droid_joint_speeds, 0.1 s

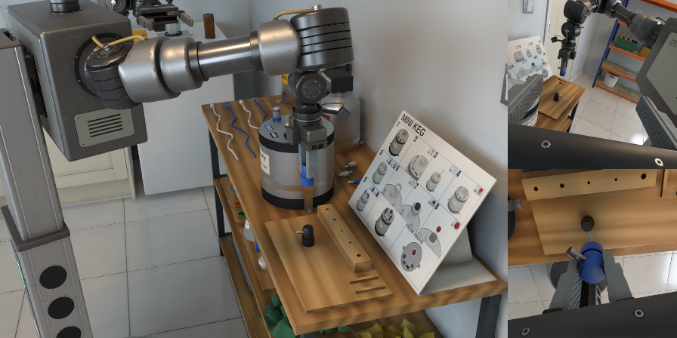R joints 106 45 -117 118 -71 3 -8, 457 -310 226, 0 0 -100, -19 -98 0, 25. L joints 30 52 10 128 -66 45 -96, 376 229 487, -4 -99 -11, -100 3 7, 110. Torso joints 794. Camera -233 -1286 833, 44 78 -45, 86 -51 -5

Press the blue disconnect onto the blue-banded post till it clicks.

[0.18, -0.59, 0.14, -0.21, 0.01, 0.32, 0.91, 1.00, 0.03, 0.00, -0.01, 0.00, 0.00, 0.00, 0.03, 0.00, -0.008]
